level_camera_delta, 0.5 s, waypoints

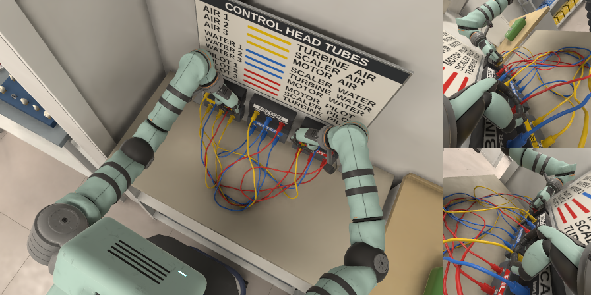R 223 975 410, 2 100 4, -81 0 59, 0, tips 15 31 91, 16 43 93, 5 37 57. L 11 976 528, 2 100 4, -91 0 41, 0, tips 16 -32 90, 16 -43 92, 6 -38 53. Base. Camera 1130, -1 92 39, 100 1 0

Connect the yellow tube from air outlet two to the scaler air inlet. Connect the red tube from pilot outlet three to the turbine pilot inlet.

R494500488500500500501t502516491i503485488m500500500 L501500503500500500500t502480485i505519483m500500500 B500500500
